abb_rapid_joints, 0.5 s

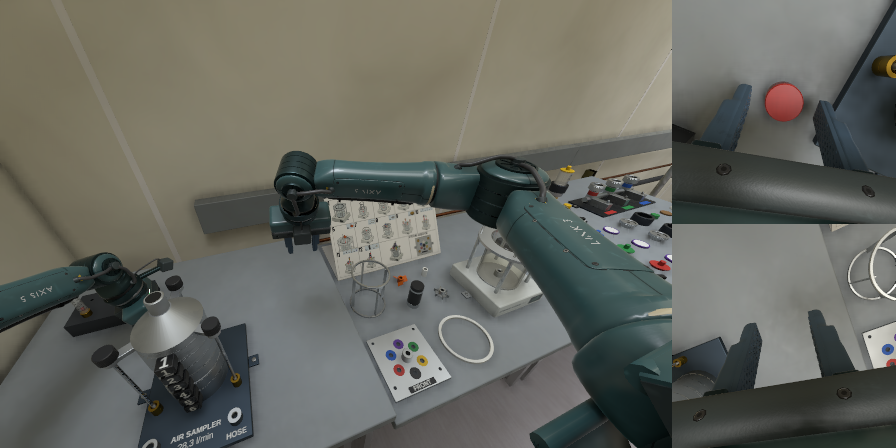R joints 92 29 -90 94 -108 85 75, 546 -106 222, 34 -5 -94, -16 -99 -1, 42. L joints 82 29 -111 52 -63 57 -62, 601 222 36, 6 -29 -96, -97 -25 1, 55. Torso joints 488. Base. Camera 113 -30 574, 78 -28 -56, -34 -94 0
T_ROB_R: MoveAbsJ [91.8,28.6,-89.7,94.0,-107.8,85.5,75.4], vmax, fine, tool0;
T_ROB_R: g_MoveTo 42.3;
T_ROB_L: MoveAbsJ [81.6,29.3,-111.2,51.6,-62.5,57.2,-62.1], vmax, fine, tool0;
T_ROB_L: g_MoveTo 55.4;
Set_torso [487.9];
Set_base [0.0,0.0,0.0];

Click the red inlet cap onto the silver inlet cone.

T_ROB_L: MoveAbsJ [79.5,28.3,-110.8,49.4,-62.4,56.3,-63.5], vmax, fine, tool0;
